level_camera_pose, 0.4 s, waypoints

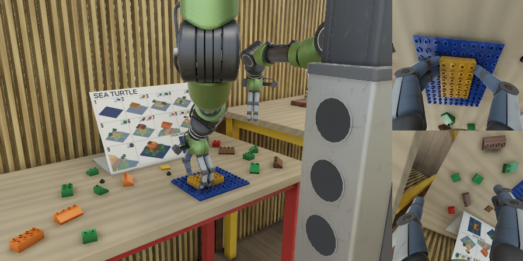R 220 276 1227, 0 100 0, -24 0 -97, 126, tips 0 -75 146, 12 74 147, -12 74 147. L -2 412 914, 1 100 -1, -57 2 82, 57, tips 0 37 144, 12 -37 146, -12 -37 146. Base. Camera 438, 0 27 96, 100 1 0
R555569557500600500476500403126t500500500i500500500m500500500 L500603478501600499443502582057t500500500i500500500m500500500 B500500500

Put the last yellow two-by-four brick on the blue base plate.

L500602478501600498443503582051t500501500i500499500m500499500
